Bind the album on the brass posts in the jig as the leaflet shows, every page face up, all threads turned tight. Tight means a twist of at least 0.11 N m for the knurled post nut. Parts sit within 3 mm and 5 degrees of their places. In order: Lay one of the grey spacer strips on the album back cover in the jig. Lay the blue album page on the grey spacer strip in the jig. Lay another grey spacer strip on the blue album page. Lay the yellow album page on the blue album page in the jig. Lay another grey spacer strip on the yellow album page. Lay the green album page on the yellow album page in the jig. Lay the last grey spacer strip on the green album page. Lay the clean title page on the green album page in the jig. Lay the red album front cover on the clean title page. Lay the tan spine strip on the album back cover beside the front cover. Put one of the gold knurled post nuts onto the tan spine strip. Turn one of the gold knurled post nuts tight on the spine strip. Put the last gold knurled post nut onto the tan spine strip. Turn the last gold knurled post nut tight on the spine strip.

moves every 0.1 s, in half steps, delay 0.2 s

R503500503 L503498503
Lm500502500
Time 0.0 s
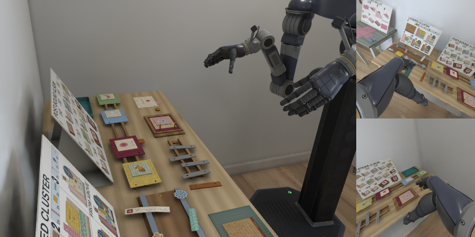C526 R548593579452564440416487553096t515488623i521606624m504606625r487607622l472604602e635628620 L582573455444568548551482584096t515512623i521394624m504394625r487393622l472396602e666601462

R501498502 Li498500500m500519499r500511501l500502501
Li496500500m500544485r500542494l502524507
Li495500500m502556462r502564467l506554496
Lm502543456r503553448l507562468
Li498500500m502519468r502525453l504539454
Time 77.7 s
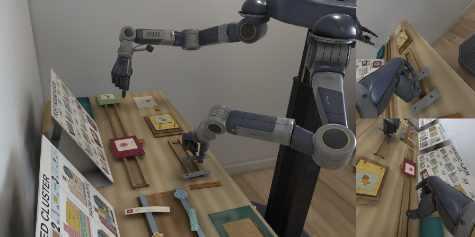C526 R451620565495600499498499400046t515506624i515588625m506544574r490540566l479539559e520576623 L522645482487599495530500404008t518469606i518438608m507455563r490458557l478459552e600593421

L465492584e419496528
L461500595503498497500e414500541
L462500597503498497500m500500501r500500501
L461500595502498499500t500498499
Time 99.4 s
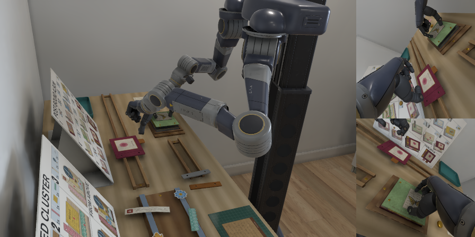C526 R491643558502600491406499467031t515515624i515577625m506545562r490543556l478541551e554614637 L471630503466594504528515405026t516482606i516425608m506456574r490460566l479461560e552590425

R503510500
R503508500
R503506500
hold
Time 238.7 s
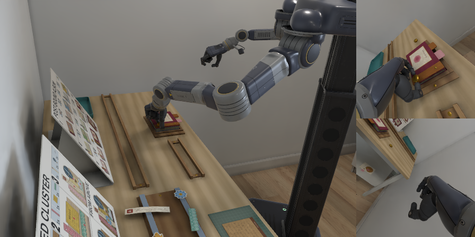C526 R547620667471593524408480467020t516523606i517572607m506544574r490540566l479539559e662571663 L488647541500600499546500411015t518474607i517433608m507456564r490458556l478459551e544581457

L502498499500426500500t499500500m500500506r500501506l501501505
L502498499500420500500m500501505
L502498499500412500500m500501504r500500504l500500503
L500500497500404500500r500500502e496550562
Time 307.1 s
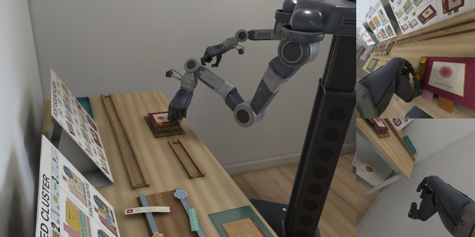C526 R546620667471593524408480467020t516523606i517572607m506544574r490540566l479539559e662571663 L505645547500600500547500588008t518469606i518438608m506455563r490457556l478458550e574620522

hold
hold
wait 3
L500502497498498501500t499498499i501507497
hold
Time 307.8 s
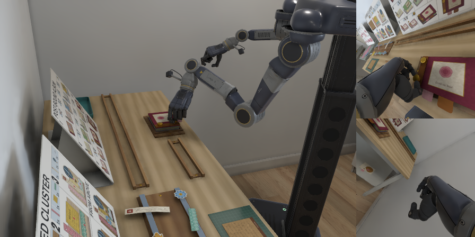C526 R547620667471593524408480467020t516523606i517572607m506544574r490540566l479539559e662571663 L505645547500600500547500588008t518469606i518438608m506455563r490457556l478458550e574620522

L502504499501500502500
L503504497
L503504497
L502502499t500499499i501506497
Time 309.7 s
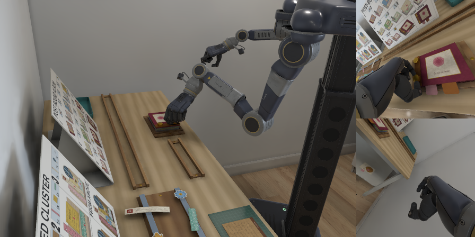C526 R547620667471593524408480467020t516523606i517572607m506544574r490540566l479539559e662571663 L505647546501600500589500546008t518470607i518438608m506456566r490458559l478459553e585626509

L500500500501602502500t500493496i502510495m500499498
L499500498501600502500t500492496
L497500500498602501500i502511495r500500499
L498502501498604501500
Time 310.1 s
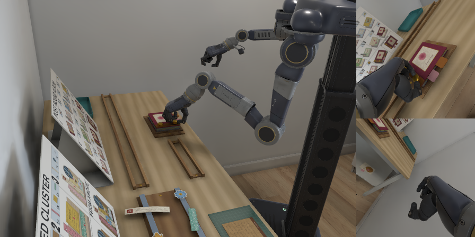C526 R547620667471593524408480467020t516523606i517572607m506544574r490540566l479539559e662571663 L504647547501600500598499479008t517470607i518438608m506455564r490457557l478459552e590628503

L498502501500604500500l500500499
L500502500500604500500
L501502502499606498500
L501502502499602498500
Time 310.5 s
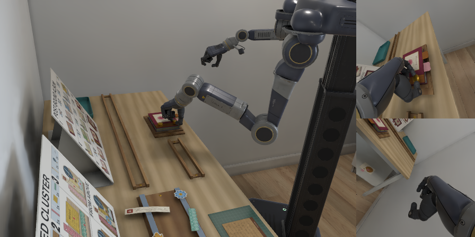C526 R547620667471593524408480467020t516523606i517572607m506544574r490540566l479539559e662571663 L503647547499600499547500412008t517470607i518438608m506455563r490457556l478459551e579625504

L502502499499566498500
L502502496500524500500
hold
hold
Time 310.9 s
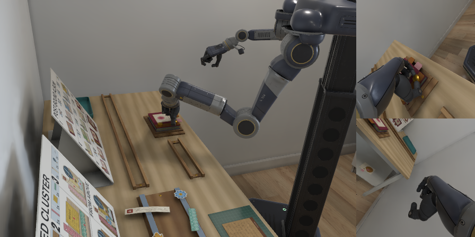C526 R546620667471593524408480467020t516523606i517572607m506544574r490540566l479539559e662571663 L503647548499600500491500400008t518470607i518438608m506455563r490457556l478459551e567621504

L503502497499498498500t500494497i501509496
L502502499499496498500t500498499i500503499
L503502497499490498500t500501500i500499500
L505500496499478498500t500502500i500498500
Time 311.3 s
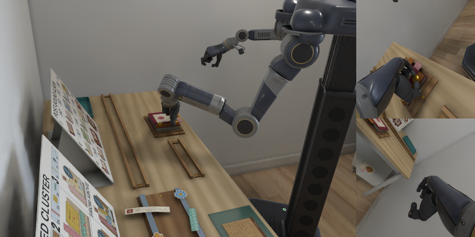C526 R547620667471593524408480467020t516523606i517572607m506544574r490540566l479539559e662571663 L503647548499600500490500401008t517470607i518438608m506455563r490457556l478459551e567621504

L503500497499448498500t500504502i500497500
L502500496499418498500t500505501i500496500
L503498495500406500500t500504500
L503496495500404503500t500501499i499497500m500501504r500500503l501501503
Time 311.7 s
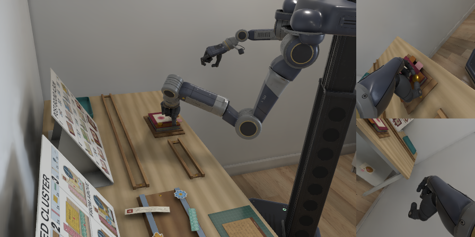C526 R546620667471593524408480467020t516523606i517572607m506544574r490540566l479539559e662571663 L504647548501600499511499401011t517472607i518436608m506455563r490457556l478459551e571623504

L502498496500402503500t500499499m500500506r500501504l500501503
L503498497500402503500m500500506r500502507l501502506
L503498497498404501500m500500506l500501503
L502498499500404500500m500501505r500499504
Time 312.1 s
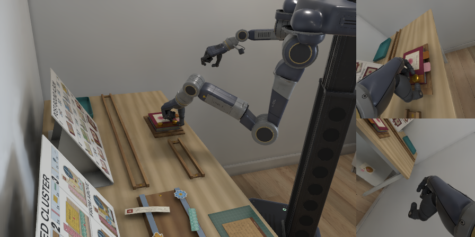C526 R547620667471593524408480467020t516523606i517572607m506544574r490540566l479539559e662571663 L504647547501600499574498433016t517475607i517432608m506456566r490458558l478459553e587627503

L502500499500404500500m500501504r500500502l500500502
L504500499498404501500r500500502
L504498499498402501500m500500501r500501502
L503498500498402501500m500500501l501500502
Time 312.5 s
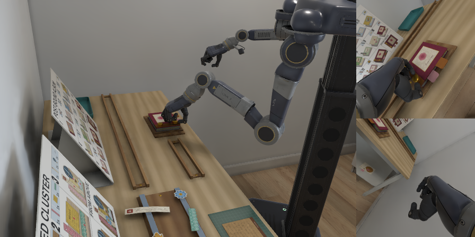C526 R547620667471593524408480467020t516523606i517572607m506544574r490540566l479539559e662571663 L504647547502600500600498499015t517474607i517432608m506456573r490458564l478461556e589627505

L502500499497402500500
L502500499499406498500t500496500i500505500
L503498500500432500500t500492500i501506500
L503498500500460500500t500497499i500503499m500500499
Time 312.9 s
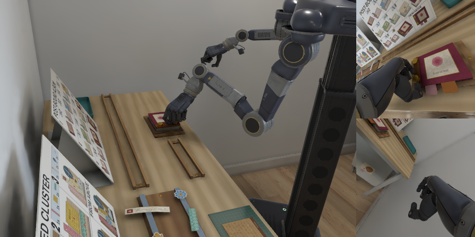C526 R547620667471593524408480467020t516523606i517572607m506544574r490540566l479539559e662571663 L505647547500600500575500567015t517474607i517432608m506457574r490459566l479461559e579624515

L502498496499482498500t501496497i501503497m500500497r500500497l500500498
L502498496499504498500t501494496i501506496
L500500497500546500500m500500497r500500497l501500497
L500500497502586499500t501492498i501507498m500500497r500500497
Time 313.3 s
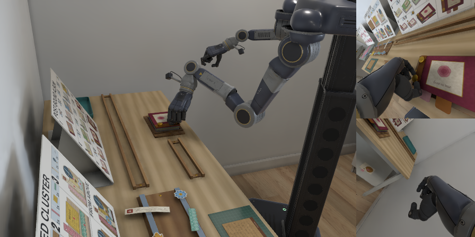C526 R547620667471593524408480467020t516523606i517572607m506544574r490540566l479539559e662571663 L505647547501600499547501588009t517470606i518436607m506456572r490459564l479461558e574621521

L499498496502604499500t501491497i501507498m500500497l501499498
L499498496500608500500i501508498m500500497r500500497l500500498
L499498498500608500500t500490496m500500497r500500497l500500498
L499500498500608500500m500500497l500500498
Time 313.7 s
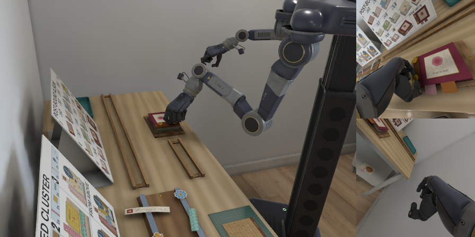C526 R547620667471593524408480467020t516523606i517572607m506544574r490540566l479539559e662571663 L505647547501600499585499552008t518469606i518437607m506456569r490459561l479460556e582625512

L499500498503606500500i502509496m500500497r500499497l500499498
L500500500502604499500
L498500501502604499500m500499498l500499498
L498502501502606499500
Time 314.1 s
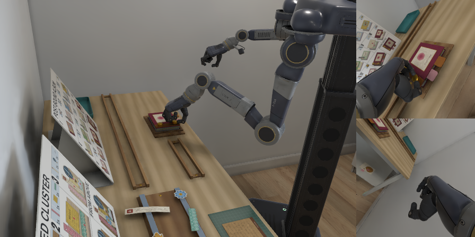C526 R547620667471593524408480467020t516523606i517572607m506544574r490540566l479539559e662571663 L504647547501600499594498465007t517469607i518437608m506456565r490459558l479460553e589628503

L500502500502608499500m500499498r500499499l500499499
L500502500502608499500
L500502500502608499500
L501502502502604499500
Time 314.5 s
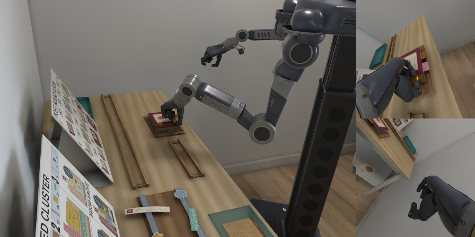C526 R547620667471593524408480467020t516523606i517572607m506544574r490540566l479539559e662571663 L504647547501600499540498408008t517469607i518437607m506455563r490458557l478459551e576625504

L502502499502568499500r499499499
L502502499499526498500
hold
hold
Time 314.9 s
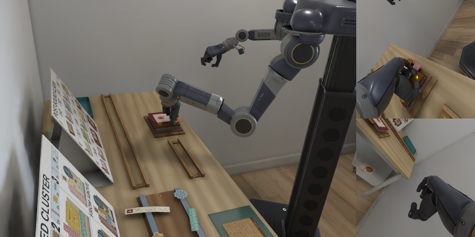C526 R546620667471593524408480467020t516523606i517572607m506544574r490540566l479539559e662571663 L504647548500600500480500402008t517469606i519437607m506455562r490457556l478458551e564619504

L503502497500498500500t501492496i501507497
L503502497500494500500t500497499i500503499
L503500497500488500500t500501500i500499500
L503498497500478500500t500502500i500498500
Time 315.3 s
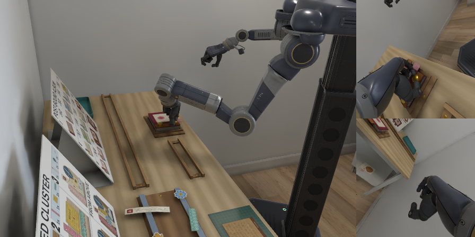C526 R547620667471593524408480467020t516523606i517572607m506544574r490540566l479539559e662571663 L504647548500600500481500402008t517469606i519437607m506455562r490457556l478458551e564620504

L500498497500448500500t500504501i500497500
L502498496500416500500t500504500i500497500
L503498495500402500500
L502498496501400502500i499498500m500501505r500501502l500500502
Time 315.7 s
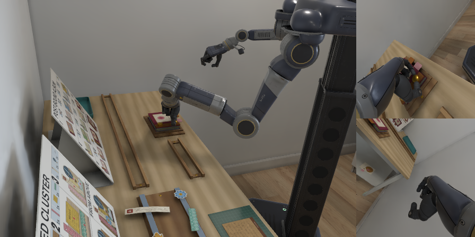C526 R546620667471593524408480467020t516523606i517572607m506544574r490540566l479539559e662571663 L503647548501600499511499401012t517472607i518435607m506455562r490457556l478458551e574624504

L502498496501400502500m500502507r500502506l500501504
L503498497501400502500m500502508r500501505l501503505
L503500497498402501500m500500506r500501503l501502505
L503500497498402501500m500499505r501502503l500500503
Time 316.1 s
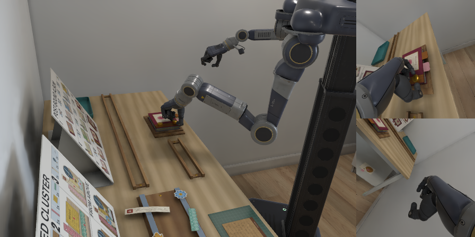C526 R547620667471593524408480467020t516523606i517572607m506544574r490540566l479539559e662571663 L504647547501600500576499435015t517474607i517433608m506457568r490459560l478459554e588627503

L504498499500400500500r501502503l500500503
L503500500500398500500r500501503
L502500499498398501500
L502500499497400500500r500499501l501500501
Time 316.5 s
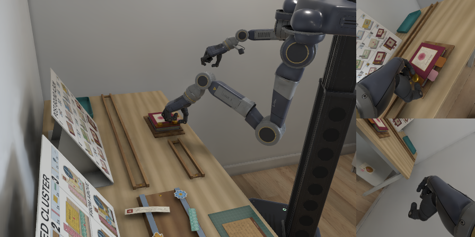C526 R547620667471593524408480467020t516523606i517572607m506544574r490540566l479539559e662571663 L505647547501600501600499505015t517474607i517432608m506456574r491461564l478460558e588627506

L502500499499400498500r500499501
L504500499499404498500t500496500i500504500r500499501
L504498499499428498500t500492500i500506500
L502498499499458498500t500497499i500502499l500500499
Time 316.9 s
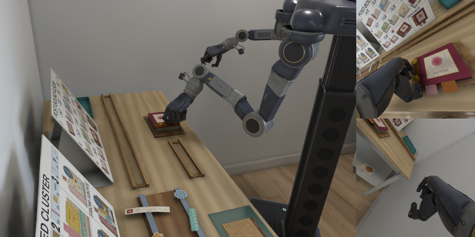C526 R547620667471593524408480467020t516523606i517572607m506544574r490540566l479539559e662571663 L504647547500600500576500565015t517474607i517432608m506456574r490460565l479461559e579624514

L502498499500482500500t501495498i501503498m500500497r500500497l500500497
L502498496500504500500t501493496i501506496
L500498497500546500500m500500497r500500497
L499498496500586500500t501492497i501507498m500500497r500500497l501499498
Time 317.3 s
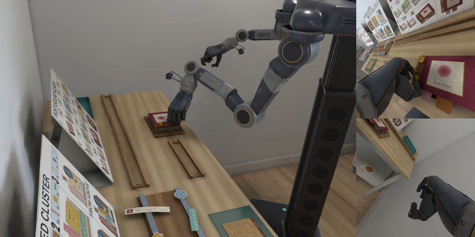C526 R547620667471593524408480467020t516523606i517572607m506544574r490540566l479539559e662571663 L505647547500600500548500588009t517470606i518436607m507456572r490460564l479461558e574621521

L500498497500604500500t501491497m500500497l501499498
L500498497500608500500i501508498m500500497r500500497l501499498
L499500498500608500500t501491496i502509497m500500497r500500497l500500498
L499500498500608500500m500500497l500500498
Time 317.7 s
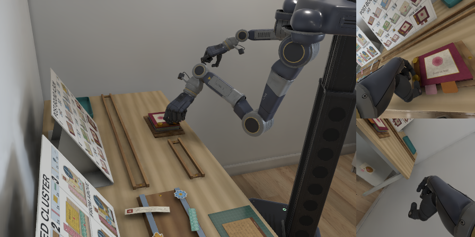C526 R547620667471593524408480467020t516523606i517572607m506544574r490540566l479539559e662571663 L505647547501600500590500543008t518469606i518437607m507456569r490460561l479460555e585626508

L500500500500606500500i502509496m500500497r500499497l500500498
L500500500500604500500
L500502500500602500500t500490496m500499498l500499498
L500502500500602500500
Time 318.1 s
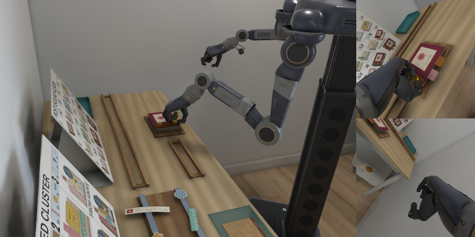C526 R547620667471593524408480467020t516523606i517572607m506544574r490540566l479539559e662571663 L504647547501600499593499464007t518469607i519437607m507456565r490459558l479460553e589628503

L500502500500604500500m500499498r499499499
L500502500502608499500
L501502502502610499500
L501504502500606500500
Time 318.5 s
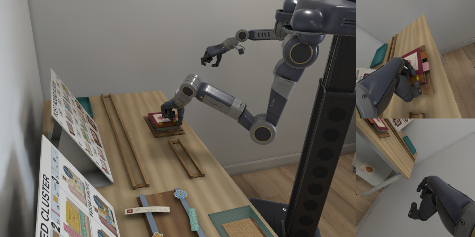C526 R547620667471593524408480467020t516523606i517572607m506544574r490540566l479539559e662571663 L504647547500600499541499409008t518469607i518437607m507455563r490458556l478459551e577625503

L503502500500572500500
L503502497
L503502497499506498500
hold
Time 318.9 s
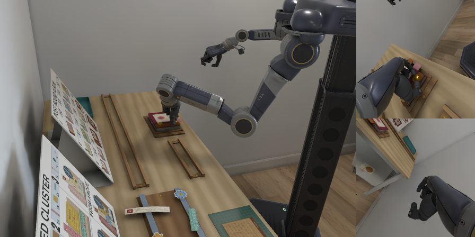C526 R546620667471593524408480467020t516523606i517572607m506544574r490540566l479539559e662571663 L504647548500600500482500402008t518469607i519437607m507455562r490458556l478459551e564620504

hold
L503502497500498500500t501492496i501508496r500499500
L503502497498494501500t500497499i500503499
L503502497498488501500t500501500i500499500r500501500
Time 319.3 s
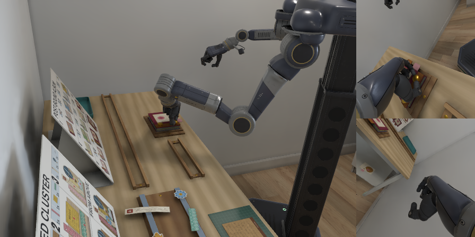C526 R547620667471593524408480467020t516523606i517572607m506544574r490540566l479539559e662571663 L504647548500600500479500402008t517469607i518437607m507455562r490458556l478459551e564619504

L502502496498478501500t500502500i500498500r500501500
L502502496500448500500t500503500i500497500
L500500497500416500500t500504501i500497500
L502498496500402500500t500503500
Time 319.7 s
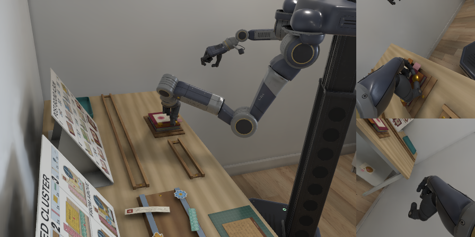C526 R547620667471593524408480467020t516523606i517572607m506544574r490540566l479539559e662571663 L504647548500600500493500400010t517470607i518435607m507455562r490459556l478459551e569622503

L505498496501400502500m500501504r500501502l500501502
L502498496501400502500i499499500m500501506r500501506l500502505
L502498496501400502500m500500507r500500505l500501504
L503498497501400502500m500500506r500500503
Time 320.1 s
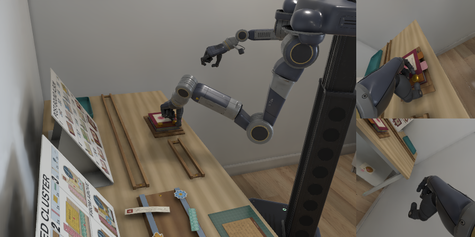C526 R547620667471593524408480467020t516523606i517572607m506544574r490540566l479539559e662571663 L504647547501600499554499416015t517474607i518433607m507455563r490459557l478459551e582626503

L504498499500400500500m500500505r500500502l501500502
L503498500498400501500m500501504r500500502l500500502
L502500499498400501500r500500502
L502500499500400500500r500500502l500500502
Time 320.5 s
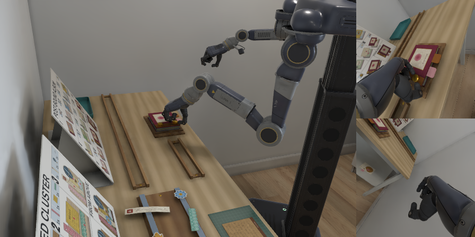C526 R547620667471593524408480467020t516523606i517572607m506544574r490540566l479539559e662571663 L504647547501600500599499485015t517474607i517432607m507456572r490460562l478460556e590628504

L502500499500398500500r500500502
L503500500500398500500m500500501r500500502
L504498499499404498500t500496500i500504500r500500502l501501501
L504498499499430498500t500495500i501510501
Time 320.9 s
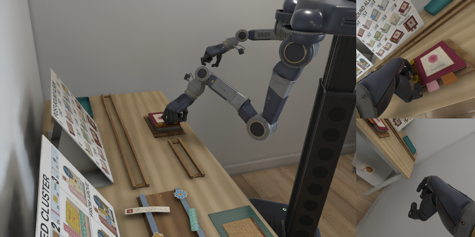C526 R547620667471593524408480467020t516523606i517572607m506544574r490540566l479539559e662571663 L504647547499600501582500557015t517474607i517432607m507457574r490460565l478460558e580624513

L503498500499458498500i501505500
Lt501502500i501505500
L500500497499504498500t501498498i501502497m500500499r500500499
L500500497500546500500t501494497i501506496m500500497r500500497l500499498
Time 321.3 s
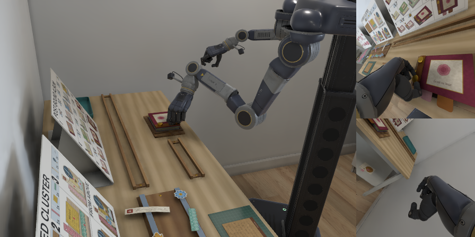C526 R547620667471593524408480467020t516523606i517572607m506544574r490540566l479539559e662571663 L505647547499600500550501587009t517471607i518438609m507457574r490460566l479461559e574621520

L500498497500586500500t501490496i501508496l501500497
L500498497500604500500m500500497r500500497
L502498499500608500500t501491496i502509496m500500497r500500497l501500498
L502498499500608500500i502510496m500500497r500500497l500500498
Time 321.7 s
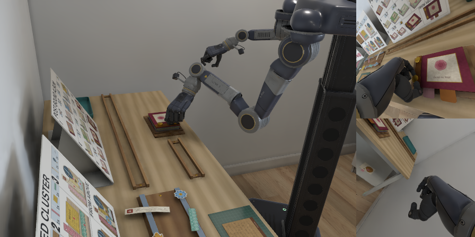C526 R547620667471593524408480467020t516523606i517572607m506544574r490540566l479539559e662571663 L505647547500600499580500559008t518470606i518438607m507457572r490460564l479461557e582625511

L499498498500608500500t500491496m500500497r500500497l500500498
L499500498500606500500m500500497r500500497l500500498
L499500498500604500500
L499500498500604500500m500500497r500499497l500499498
